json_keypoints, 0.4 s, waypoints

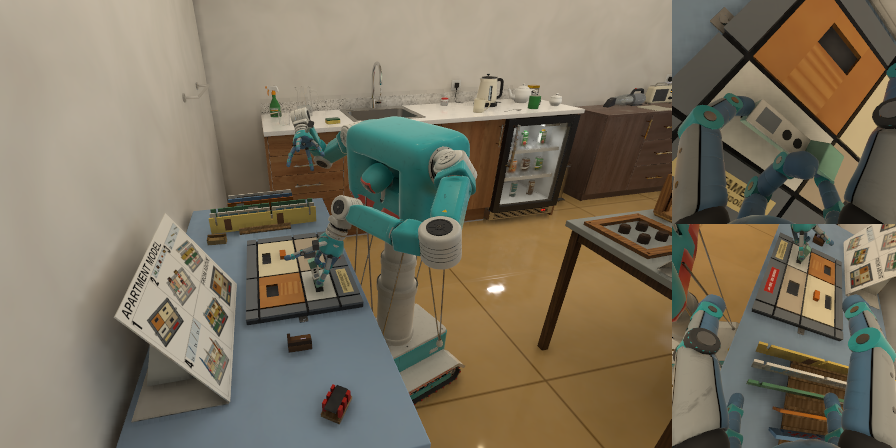R 251 -301 244, 30 73 -61, 77 -56 -30, 126, tips 0 -73 123, 72 0 123, 0 72 123, -72 0 123. L 457 175 59, 45 -8 -89, 84 -31 45, 72, tips 0 102 102, 43 0 123, 0 17 79, -43 0 123. Base. Camera 848 988 681, -44 -77 -46, -86 50 -2
{"right": {"points": [215.5, -389.3, 317.7, 194.5, -260.3, 266.1, 307.6, -342.1, 222.7], "thumb": [0.0, -72.5, 123.2], "index": [72.4, 0.0, 123.3], "middle": [0.0, 72.4, 123.3], "ring": [-72.4, 0.0, 123.3]}, "left": {"points": [403.6, 185.5, 165.9, 495.7, 161.2, 79.7, 418.8, 189.6, 38.4], "thumb": [0.0, 102.4, 102.0], "index": [43.4, 0.0, 123.2], "middle": [0.0, 17.3, 79.2], "ring": [-43.3, 0.0, 123.0]}, "base": [0.0, 0.0, 0.000]}

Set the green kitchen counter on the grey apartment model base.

{"right": {"points": [215.4, -389.3, 317.7, 194.4, -260.3, 266.1, 307.5, -342.0, 222.7]}, "left": {"points": [401.4, 188.4, 156.6, 494.2, 163.1, 71.5, 418.2, 191.9, 29.3], "thumb": [0.0, 102.3, 102.1], "index": [29.5, 0.0, 121.2], "middle": [0.0, 17.1, 79.3], "ring": [-29.5, 0.0, 121.1]}}
